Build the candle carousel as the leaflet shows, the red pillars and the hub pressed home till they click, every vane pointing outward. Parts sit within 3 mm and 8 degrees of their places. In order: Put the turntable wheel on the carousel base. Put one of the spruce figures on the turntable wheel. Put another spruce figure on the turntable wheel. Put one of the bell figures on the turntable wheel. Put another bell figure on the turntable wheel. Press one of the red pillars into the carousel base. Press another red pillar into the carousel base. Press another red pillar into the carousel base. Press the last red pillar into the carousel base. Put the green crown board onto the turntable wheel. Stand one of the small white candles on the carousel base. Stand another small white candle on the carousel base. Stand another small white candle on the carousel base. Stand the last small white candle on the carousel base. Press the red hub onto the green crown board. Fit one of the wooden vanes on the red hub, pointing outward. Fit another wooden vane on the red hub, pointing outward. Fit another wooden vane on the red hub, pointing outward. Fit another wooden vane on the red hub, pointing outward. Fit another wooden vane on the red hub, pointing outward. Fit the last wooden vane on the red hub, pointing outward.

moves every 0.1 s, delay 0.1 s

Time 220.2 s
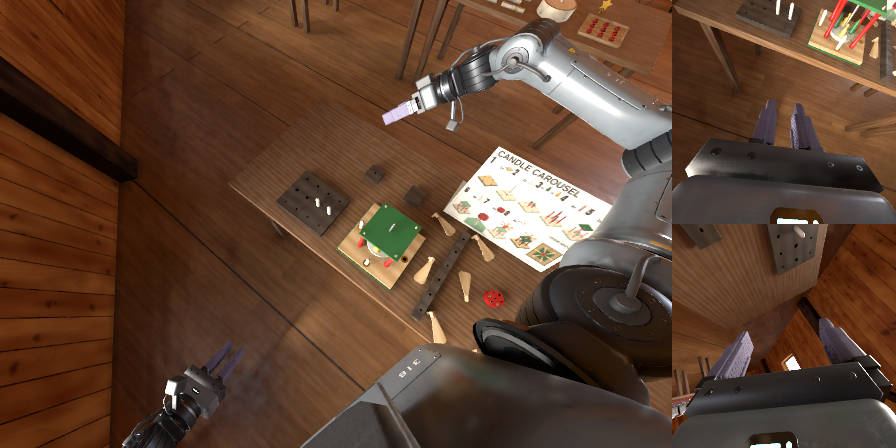C569 R541618378432571519443465426094e631566302 L436662226535564568589499455024e392560133 E465569

hold
hold
R494508496501498499460 L491497502500498498500
R488517492501496497460 L481494504501495495500
R480526488502494496460 L468491507501492493500
R475533485503493495500 L460489509501490491500
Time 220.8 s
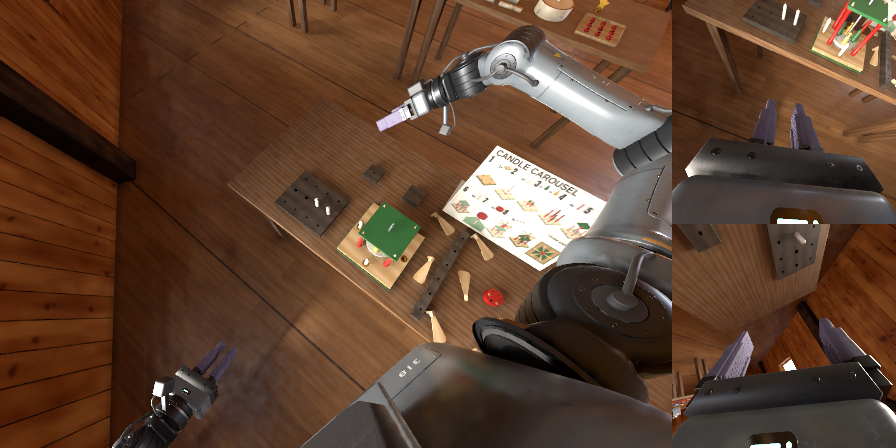C569 R536625375434573517446468422083e628568304 L428659228534561571592493462024e392556134 E465569

R472538482503492495460 L455487510503489490500
R472539482503491495461 L453487510503488490500
R472540482504491494500 L452487510503488490500
R471539482504491494500 L452486511504488490500
R471539482504491495500 L452486511505488490500
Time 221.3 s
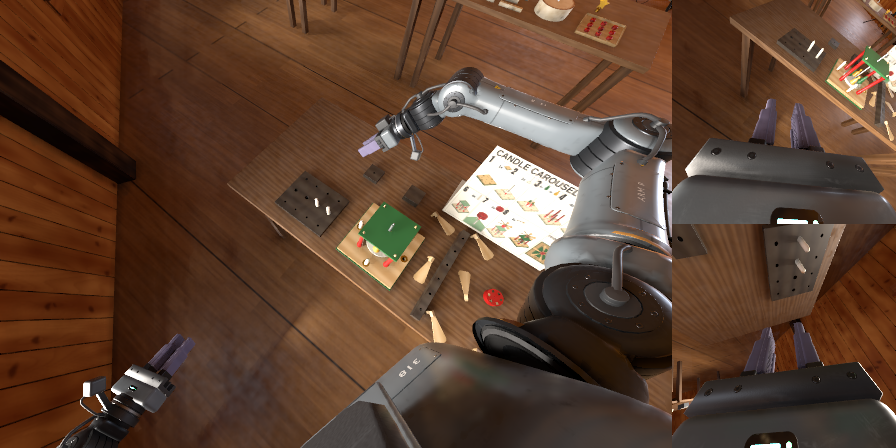C569 R518649364440579510458480411030e619577311 L400651235527550582595475484024e393554133 E465569

R472539482504491495500 L452486511505488490500
R472540482504491495500 L452486511505487490500
R471539483505491495500e473518511 L452486511506487491500
R472539483505491495500e473518509 L453486510506488491500
R472539484505492496500e471519508 L455487509506489492500
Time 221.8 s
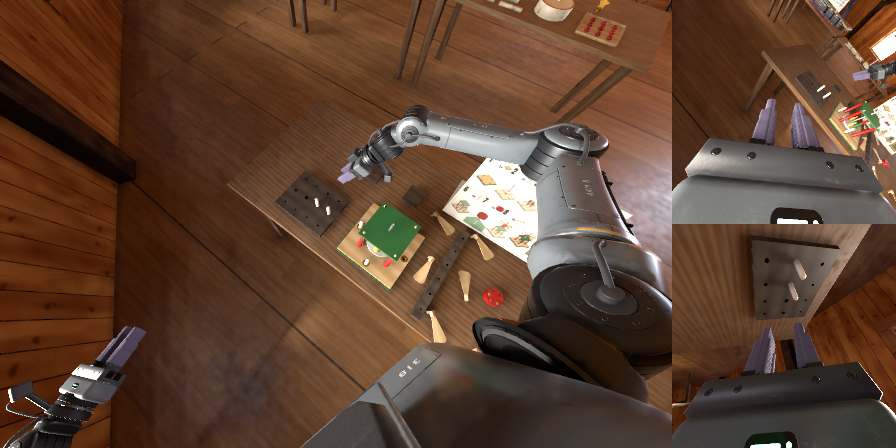C569 R502671354446584507473491404030e605588317 L373643241515536592591458502024e393561131 E465569

R472540487505492496500 L463490507505491494500
R474539491505492496500 L472492506504493495500
R479534495504493497500 L482494504503495498500
R485526498504495497500 L491497502501498500500
R491516500502497498500 L497500501
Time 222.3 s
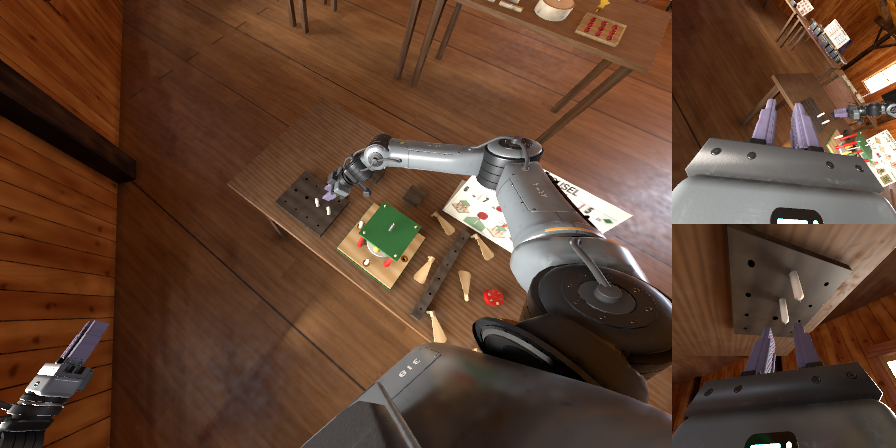C569 R491688351450587507485499401030e589598319 L362640243509531595588452507024e393567131 E465569

R495509501
hold
R500501500
hold
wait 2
R496507500501500500500
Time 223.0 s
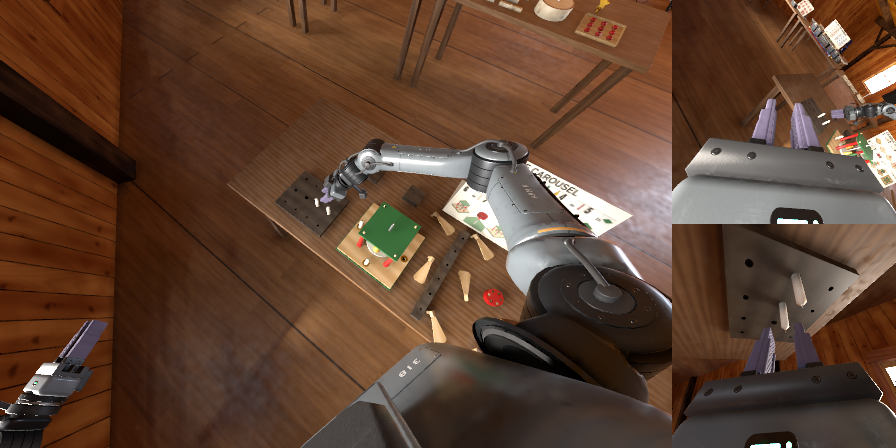C569 R490691351451587507486500401030e587600319 L362640243509531595588453507024e393567131 E465569

R492515501
R489521501
R487523501
R488521501
R490517501
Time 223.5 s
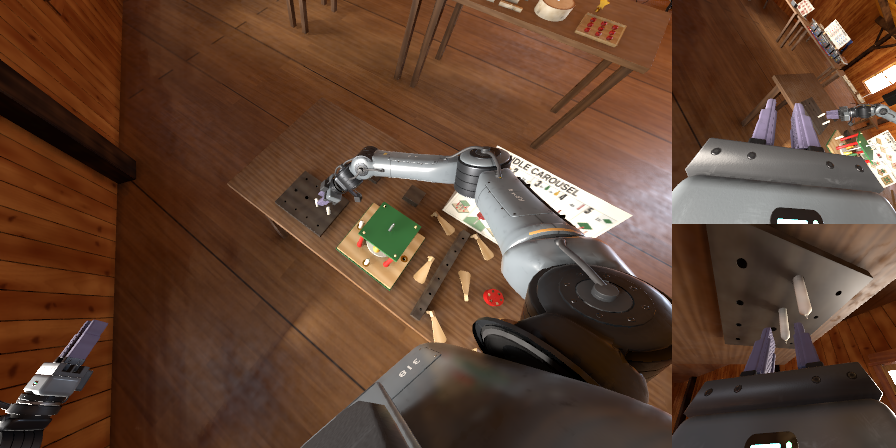C569 R484700352451587507486500401030e578605318 L362640243509531595588453507024e393567131 E465569

R494512501
R496507501
L500500500
hold
hold
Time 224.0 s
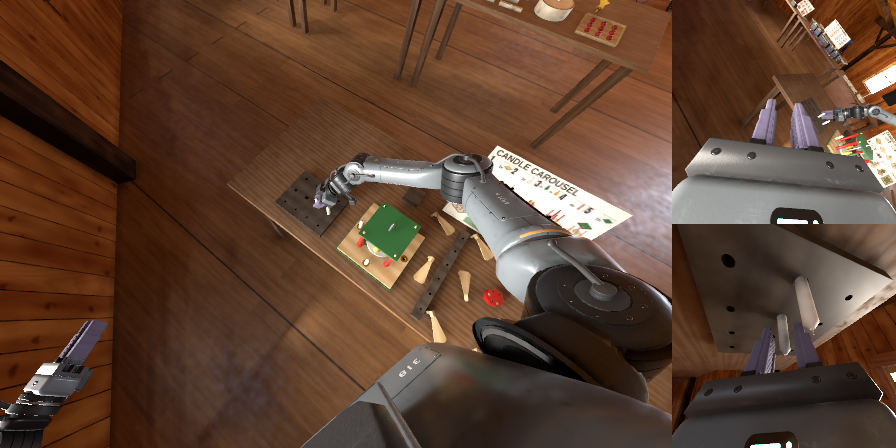C569 R482705352451587508486500401030e574607317 L362640243509531595588453507024e393567131 E465569

hold
hold
R500500500500500501479
hold
hold
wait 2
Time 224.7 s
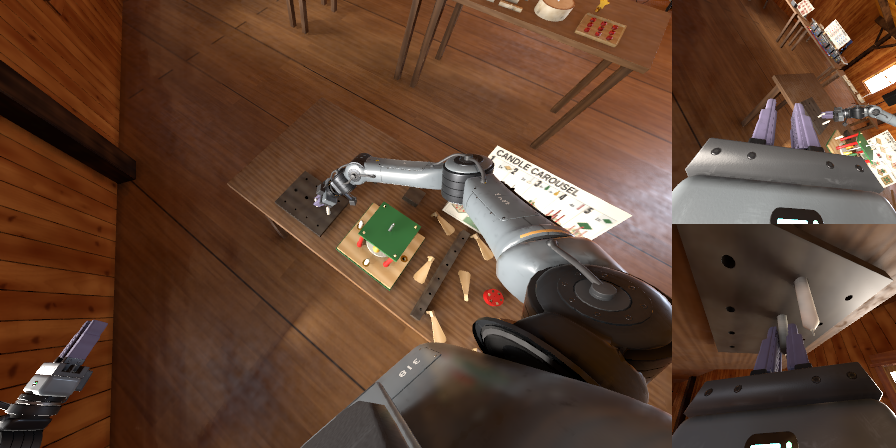C569 R482705352450586508486500401013e575608317 L362640243509531595588453507024e393567131 E465569

hold
R500500501500500500495
R500500501500500500504
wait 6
R500490500
R501479499
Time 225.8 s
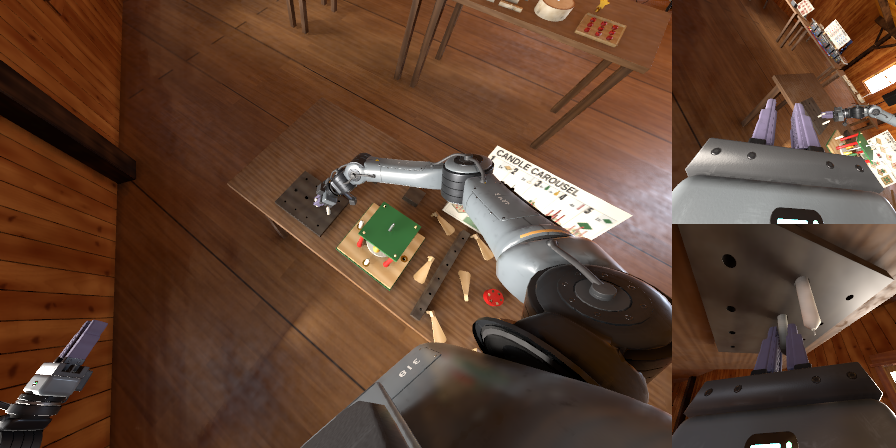C569 R482703352450586508486500401013e575607317 L362640243509531595588453507024e393567131 E465569

R506472500500497499500e514483507
R512469499500494500500e518480508
R523467501500492500500e526478506
R535470503499490500500e532477503
R543479508499489500500
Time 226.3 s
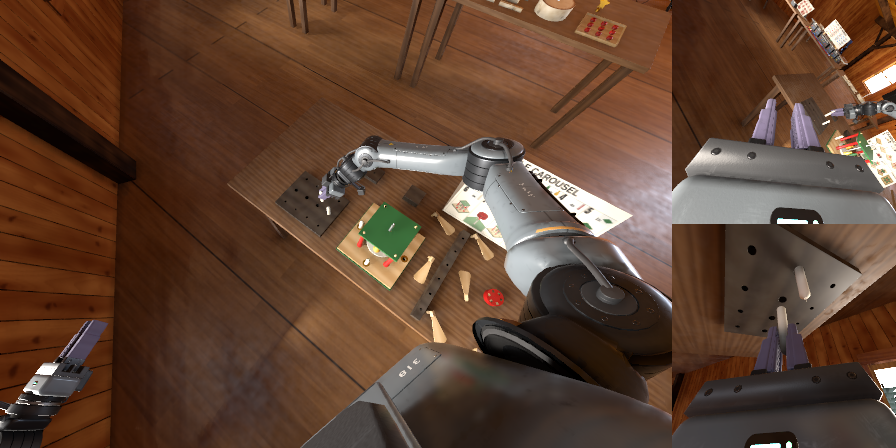C569 R492687353450586502497501400013e588596320 L362640243509531595588453507024e393567131 E465569

R546488513499489500500
R547497516499489500500
R548503518500488500500
R549506515500488500500
R550506509500489500500
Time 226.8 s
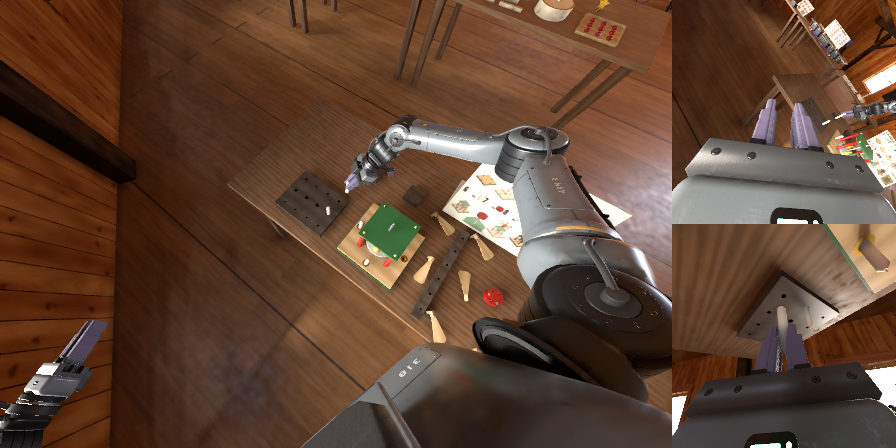C569 R518685361450586491519500402013e599590319 L362640243509531595588453507024e393567131 E465569

R550506498499489500500
R549507488499489500500
R546507478500489500500
R542506470500489500500
R538506464499489499500
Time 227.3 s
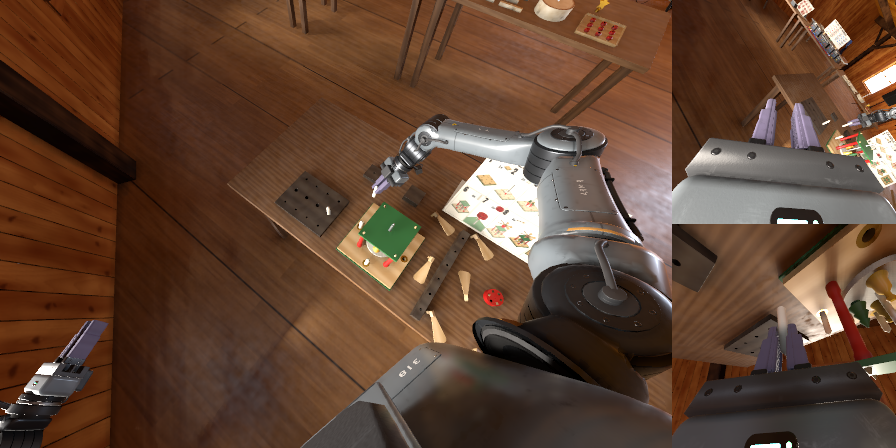C569 R546689350454586479541500409013e612586314 L362640243509531595588453507024e393567131 E465569

R535506461499489500500e525487486
R532506461499489500500e522487487
R530507464500490500500
R522513473500492500500
R513517483499494500500
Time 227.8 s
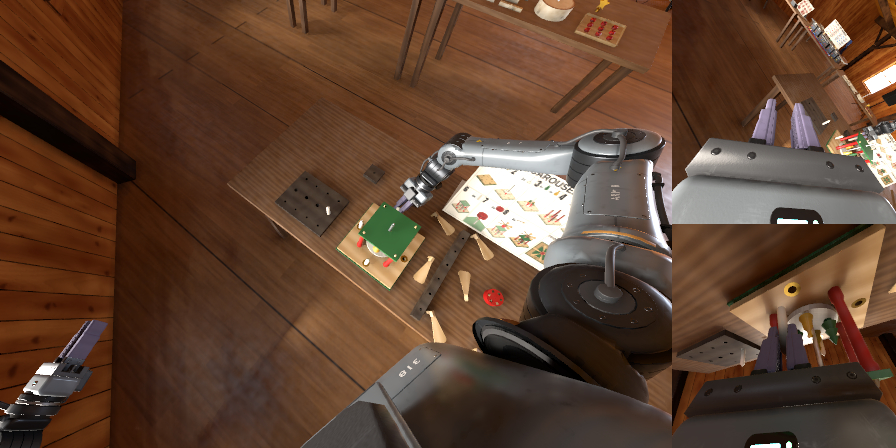C569 R561693333458586471556499417013e622581308 L362640243509531595588453507024e393567131 E465569

R506514492499496500500
R502509499
R501505500
L500500500
hold
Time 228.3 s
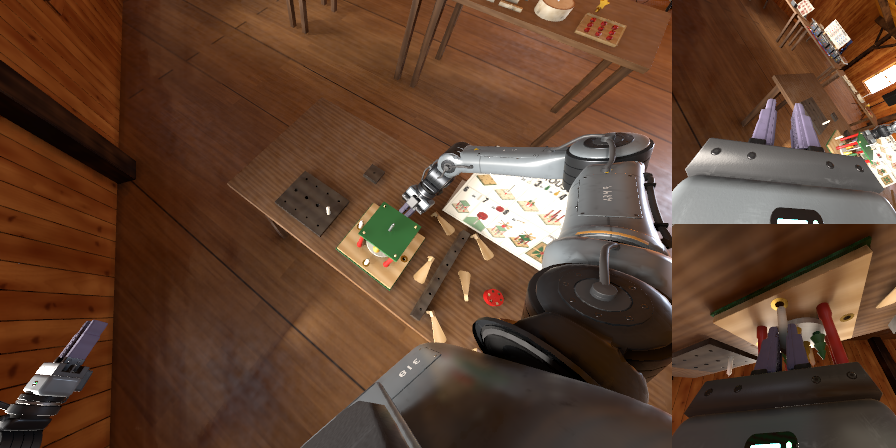C569 R563697331459586469559499419013e621583308 L362640243509531595588453507024e393567131 E465569

hold
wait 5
R499502501501500500500
R498505501
R499505500501500500500
R500504500
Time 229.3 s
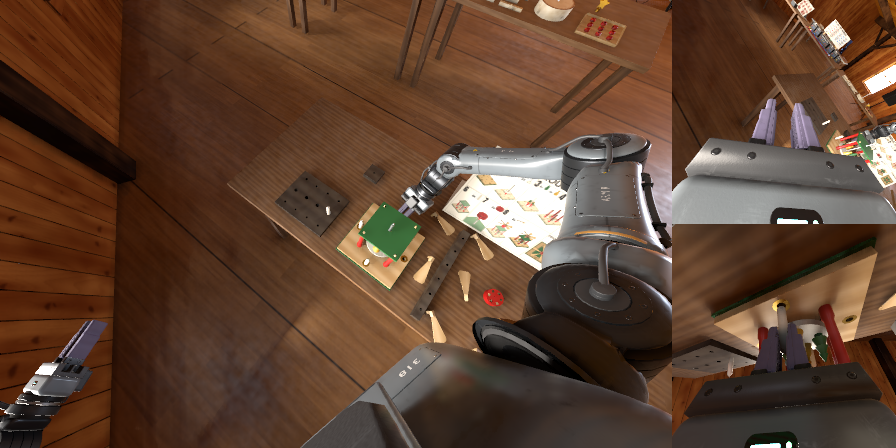C569 R562699331459586470559500419013e621584308 L362640243509531595588453507024e393567131 E465569

R500504500
R500504500
hold
hold
hold
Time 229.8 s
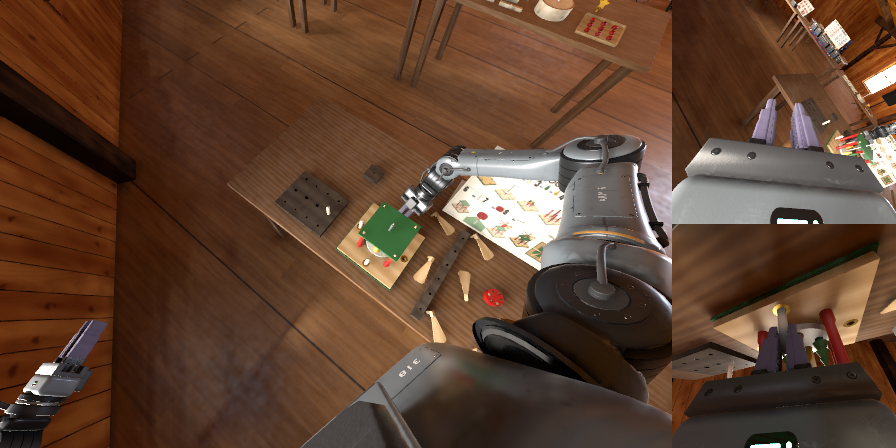C569 R562700331460587471559500419013e620584308 L362640243509531595588453507024e393567131 E465569

hold
hold
R498500500
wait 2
R498504499
R498508499
R498508499
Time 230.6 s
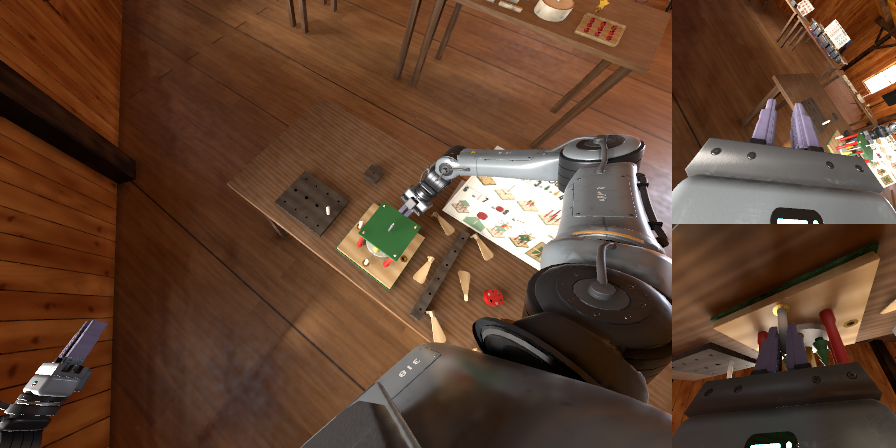C569 R562702331460587471559500419013e619585309 L362640243509531595588453507024e393567131 E465569

R498506500
hold
hold
hold
R499500500500500500517
hold
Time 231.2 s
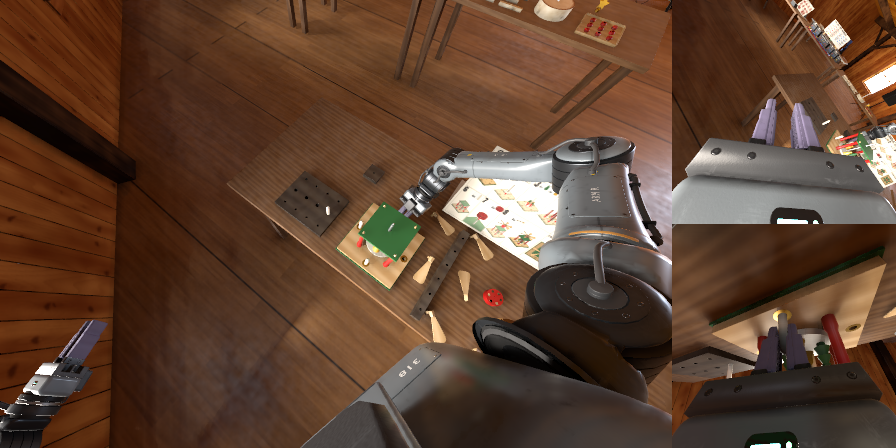C569 R562703331460587470559499419013e619586309 L362640243509531595588453507024e393567131 E465569

hold
hold
hold
hold
hold
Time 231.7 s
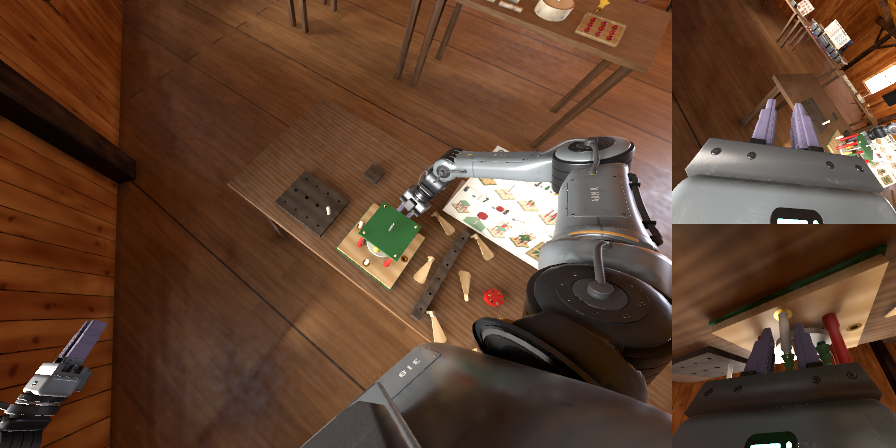C569 R562703331460587470559500419030e619586309 L362640243509531595588453507024e393567131 E465569

hold
R500500500
hold
hold
hold
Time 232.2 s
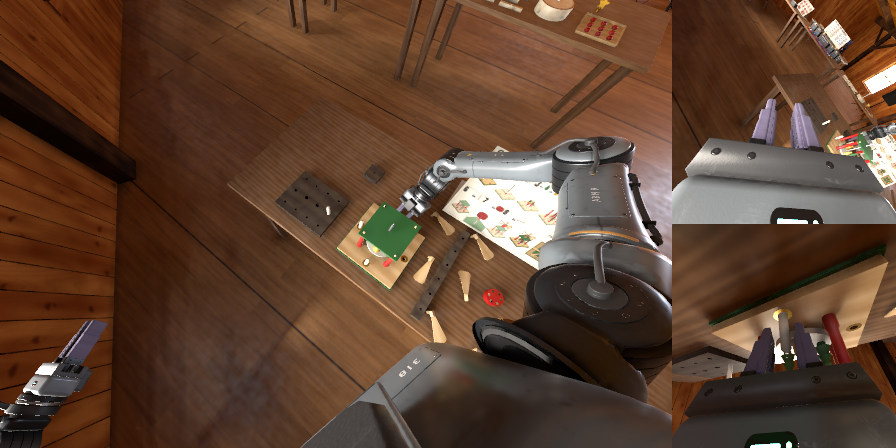C569 R562703331460587470559500419030e619586309 L362640243509531595588453507024e393567131 E465569

hold
R501500500
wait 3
R504491503
R509481507
R510474512500501500500
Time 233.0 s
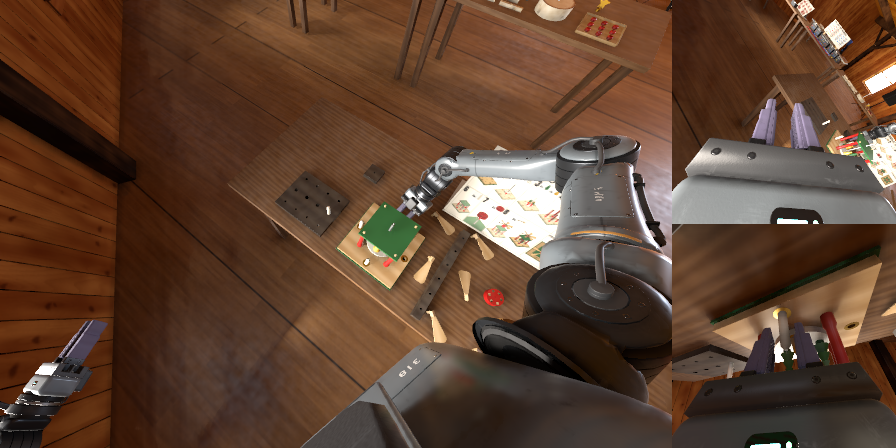C569 R564699333460587471559500419030e621584308 L362640243509531595588453507024e393567131 E465569

R506472516500503500500
R492480522500505500500
R478490528500507500500
R464496531500508501500
R457498531500509500500
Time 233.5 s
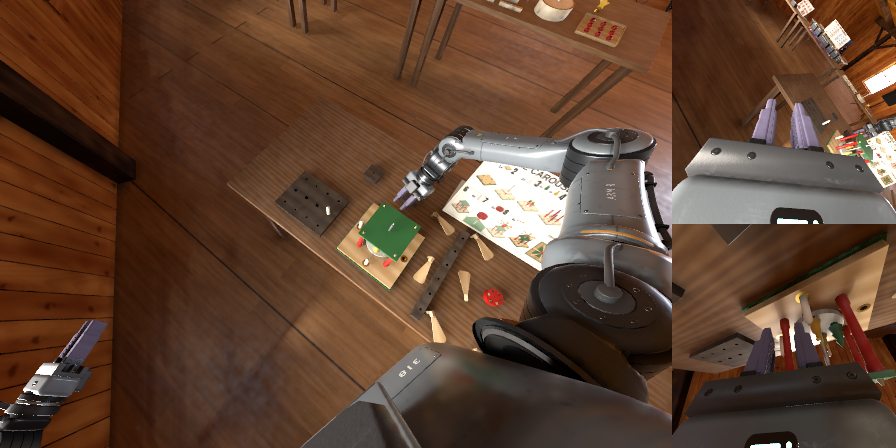C569 R557690346456587475550500413030e617583311 L362640243509531595588453507024e393567131 E465569

R453498527500510500500e472509516
R450498521500510500500
R448499513500510500500
R447499504500510500500
R448499496501510500500
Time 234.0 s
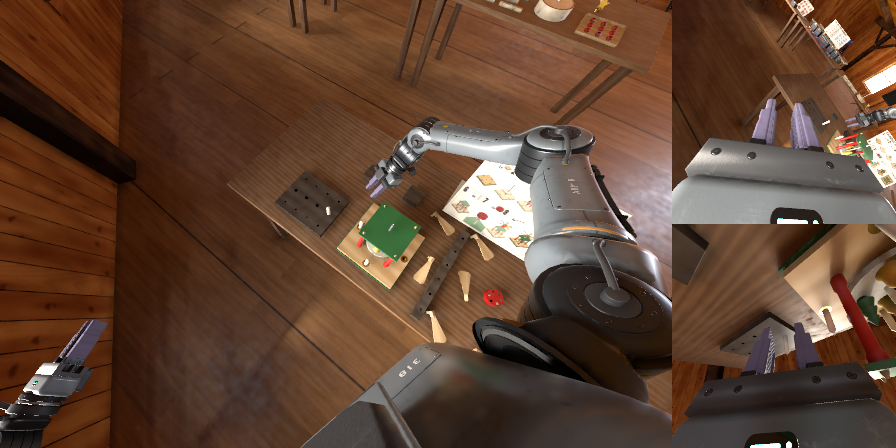C569 R529689355453586483533499405030e603589318 L362640243509531595588453507024e393567131 E465569

R449498490501510500500
R451498483500510500500
R453499479500510500500
R462499480500508500500
R472499484500506500500
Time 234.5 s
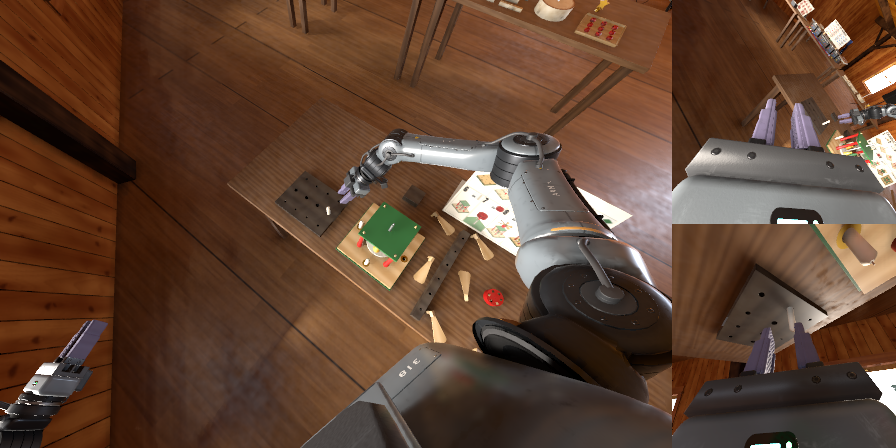C569 R503689347451587492515500401030e595595319 L362640243509531595588453507024e393567131 E465569

R482499490e492502502
R490500494
hold
R500500499
hold
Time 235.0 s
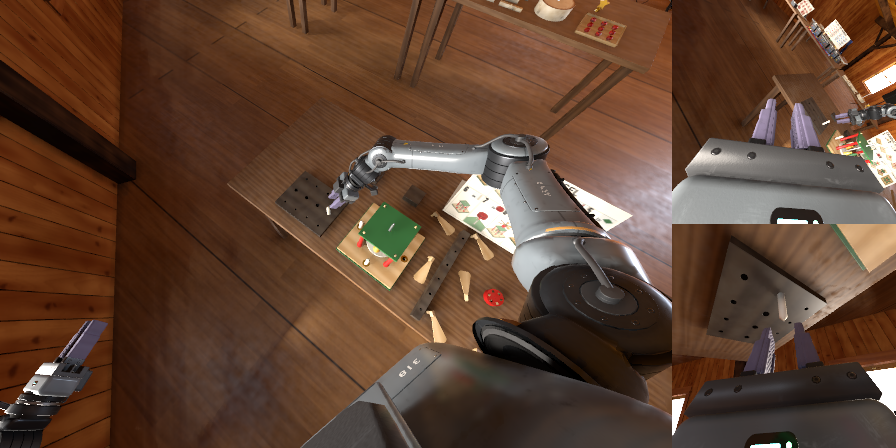C569 R498688344451587494512500401030e593595319 L362640243509531595588453507024e393567131 E465569

hold
hold
R501509500
R501518500500501500500
R498525499
R494527499
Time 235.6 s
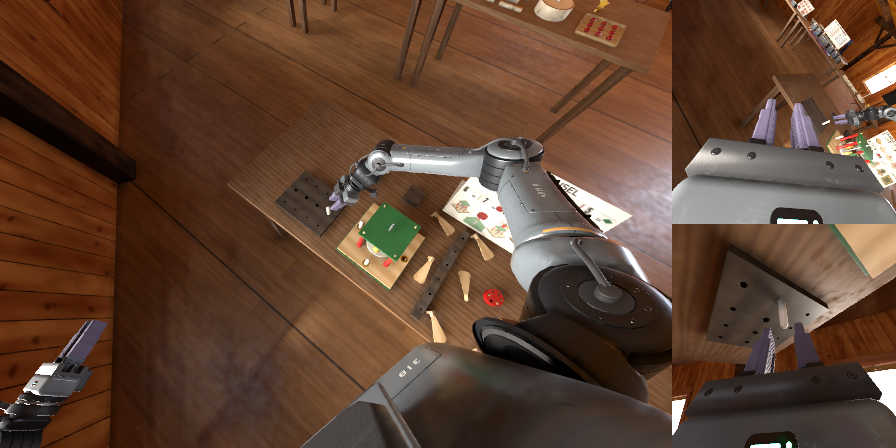C569 R497697344451587494512499401030e591599319 L362640243509531595588453507024e393567131 E465569

R492525499501500501500
R490519499
R493513499
R495507500
R498503500
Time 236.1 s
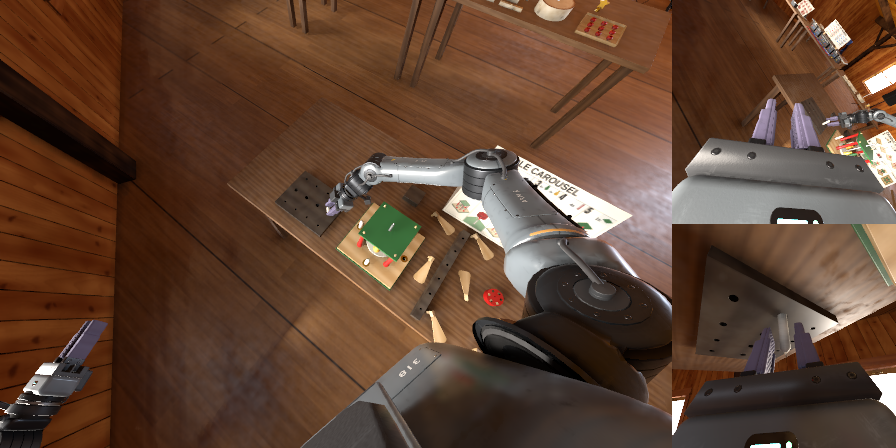C569 R493705343450586494512500401030e585604317 L362640243509531595588453507024e393567131 E465569

hold
hold
hold
hold
R500500500500500500479
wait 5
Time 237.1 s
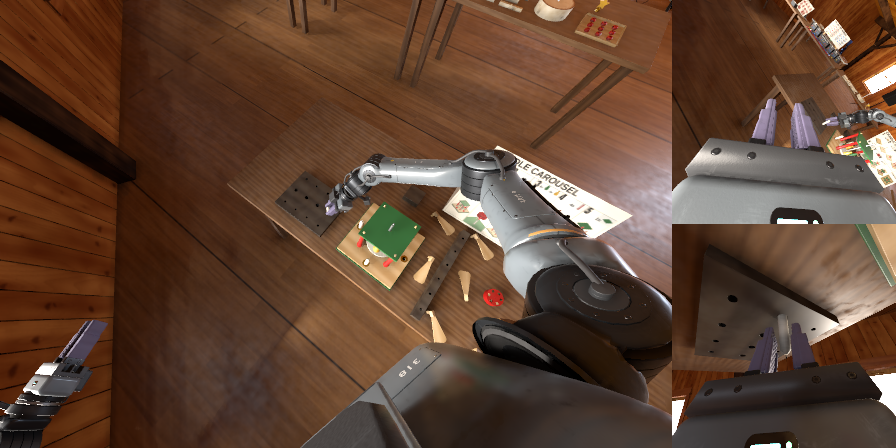C569 R493705343450586495512501401013e585605317 L362640243509531595588453507024e393567131 E465569

hold
hold
R500500500500500500495
R500500500500500500504
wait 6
R500490500
R501478500
R503465502500502499500
R506456502500503500500e519477506
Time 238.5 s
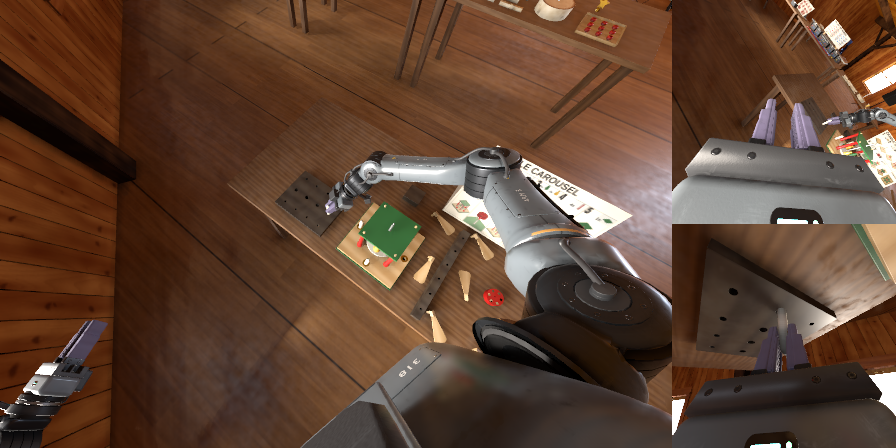C569 R494696343450587495510501401013e589600318 L362640243509531595588453507024e393567131 E465569

R513453503500504500500
R522455505499504500500
R532463507499504500500
R540471509499504500500
R546480509500504500500
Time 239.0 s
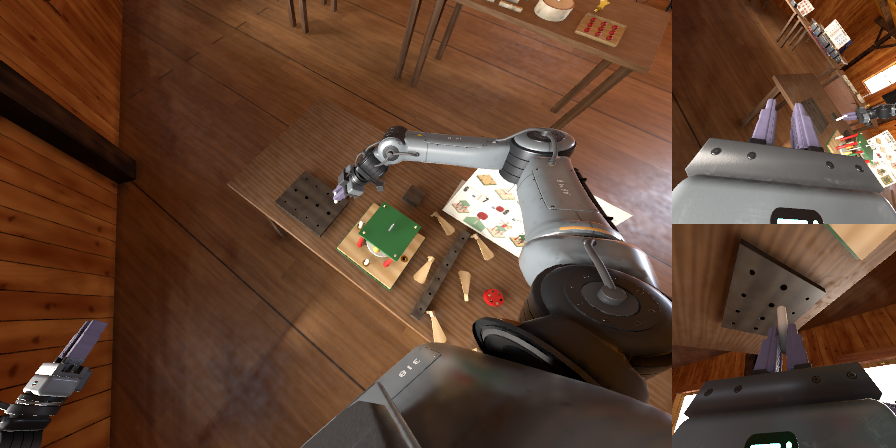C569 R506675346450587499503501400013e606587317 L362640243509531595588453507024e393567131 E465569

R549488510500504500500
R550493511500505501500
R551495511500505500500
R551496509500504500500
R551496507499504500500
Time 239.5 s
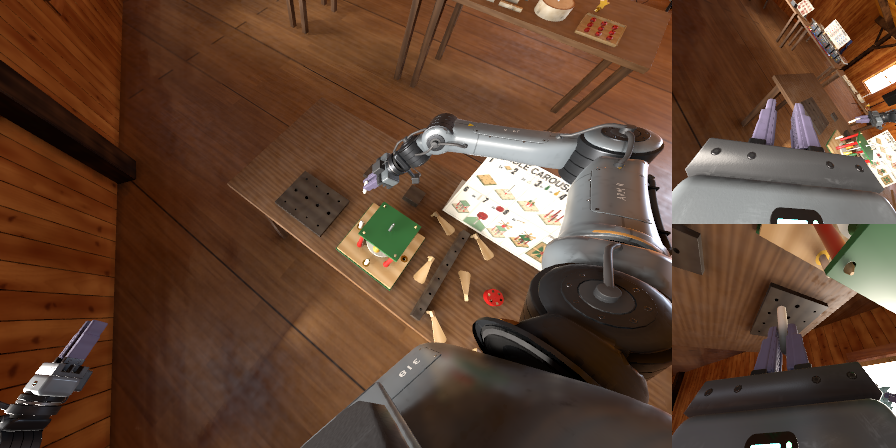C569 R533669351450586504494501400013e624577307 L362640243509531595588453507024e393567131 E465569

R551496503500504500500
R551496497500505500500
R549495488500505500500
R547495480500504500500
R541495471500504501500
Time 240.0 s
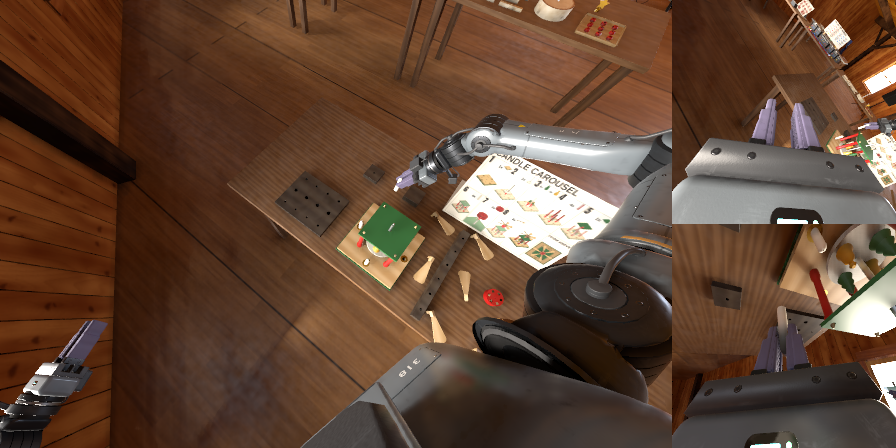C569 R561667349450587508486501401013e638563293 L362640243509531595588453507024e393567131 E465569

R534495463500505501500e519472467
R527495457500505500500e517475465
R521495454500504500500e513474467
R516496451499504500500
R512497450499504501500
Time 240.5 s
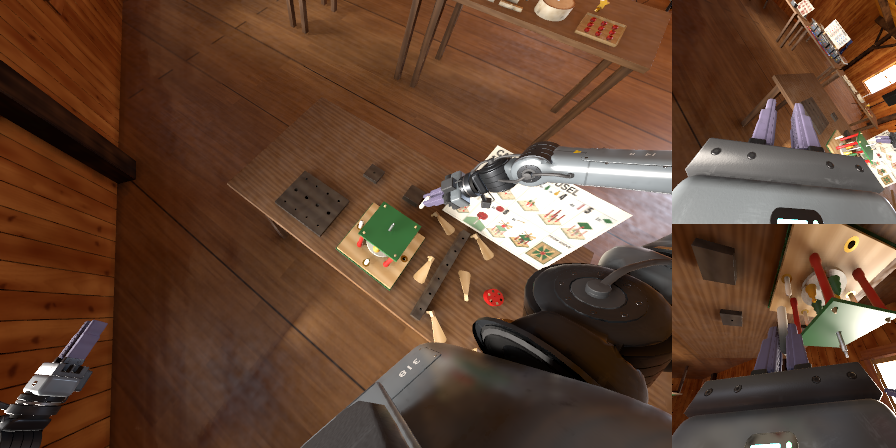C569 R577664327451586512477501403013e646548275 L362640243509531595588453507024e393567131 E465569

R508501449500504501500
R506506450500504500500
R501514453500505500500
R495523457500505500500
R488533468500504500500
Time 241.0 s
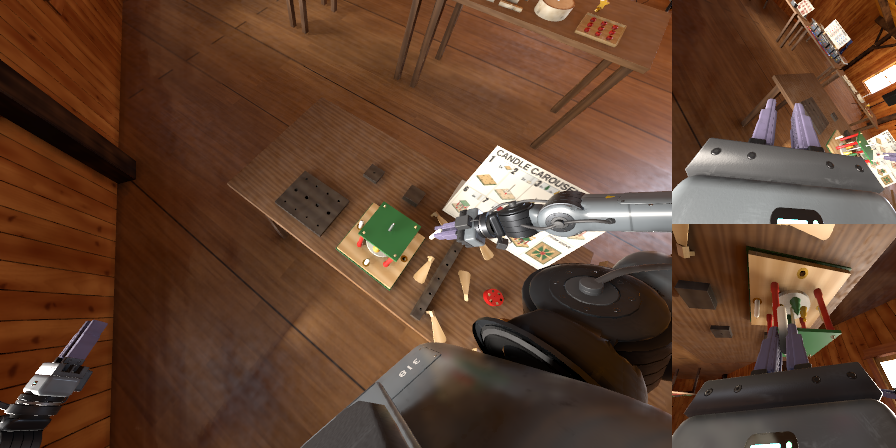C569 R580668300452586516468500405013e647543269 L362640243509531595588453507024e393567131 E465569

R483541480500504500500
R479544492500504500500
R478543500500504500500
R481536504500504500500
R486527505500503500500
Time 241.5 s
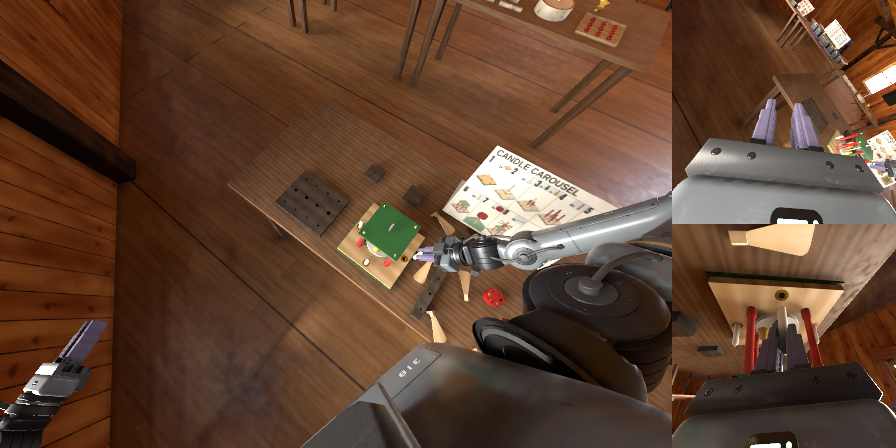C569 R570690293453586520461500408013e640567289 L362640243509531595588453507024e393567131 E465569

R492518504
R495510503
hold
hold
hold
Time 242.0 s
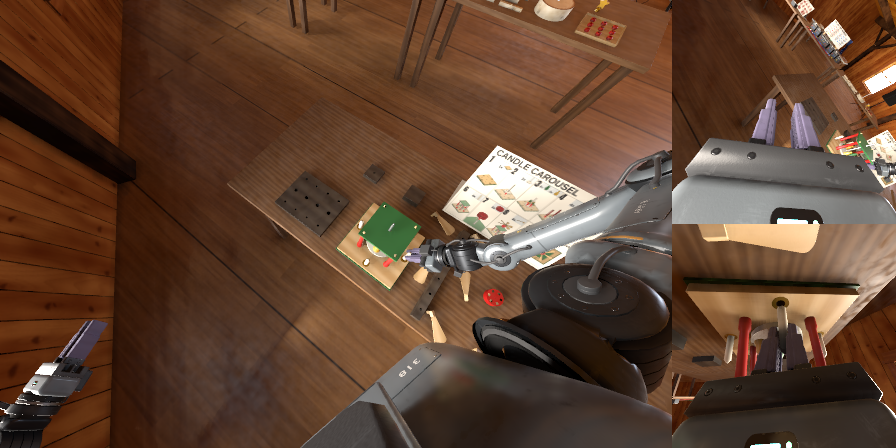C569 R566697294453586521460500409013e637573293 L362640243509531595588453507024e393567131 E465569

hold
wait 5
R500503500500501499500
R500506500499501498500
R500506500499500498500
R500505500
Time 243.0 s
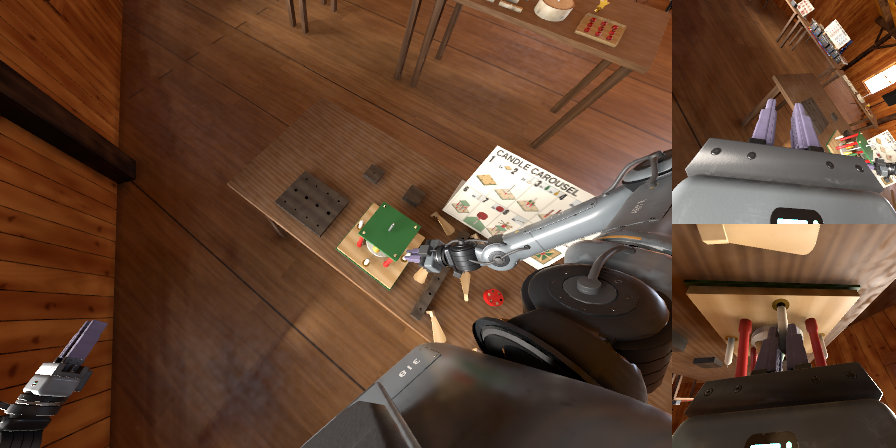C569 R566699294455587521459500409013e636574294 L362640243509531595588453507024e393567131 E465569

R500504500
R500503499
R500502500
hold
hold
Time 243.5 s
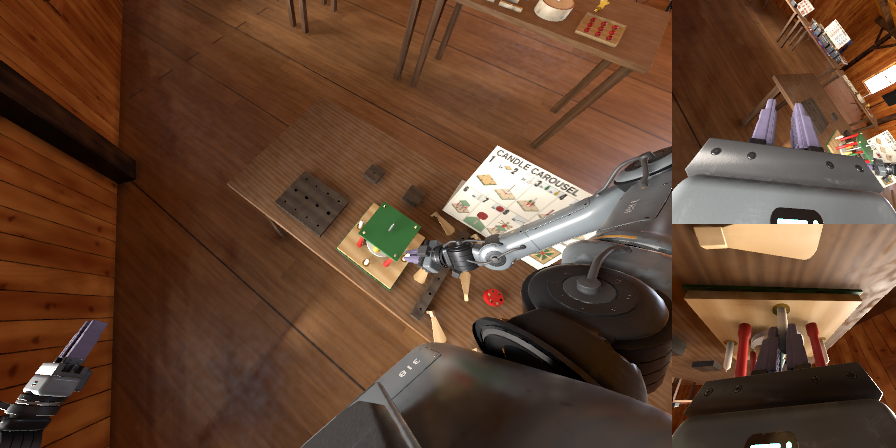C569 R566700294455587520459500409013e635575295 L362640243509531595588453507024e393567131 E465569

hold
R500504500
R500508500
R499508500
R499505500500501500500
hold
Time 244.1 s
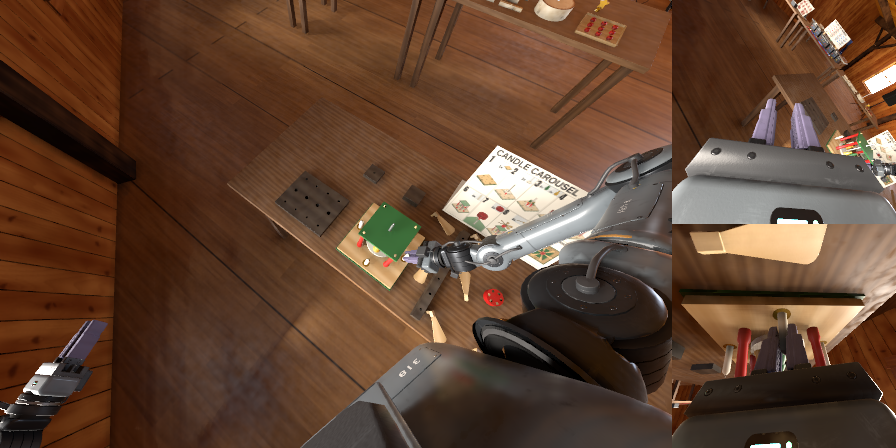C569 R566703294456587520459500409013e634578297 L362640243509531595588453507024e393567131 E465569

R500501500
hold
hold
R500500500500500500511
hold
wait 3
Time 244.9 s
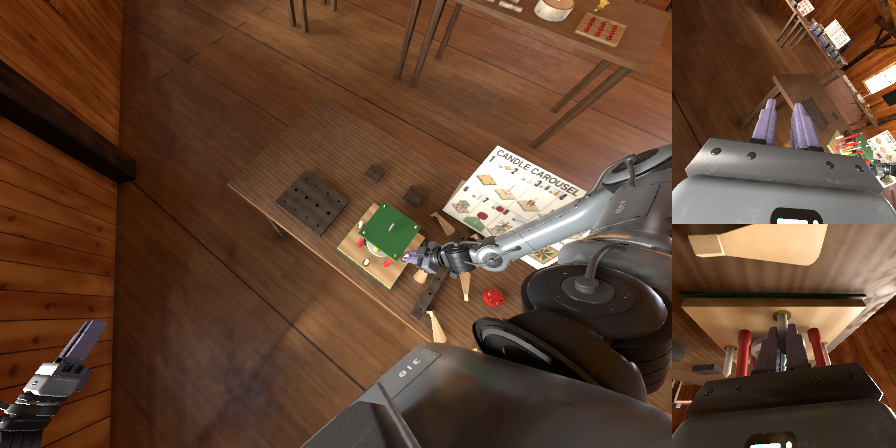C569 R566703294455587521458500409023e634578296 L362640243509531595588453507024e393567131 E465569

hold
hold
R500500500500501500500
hold
hold
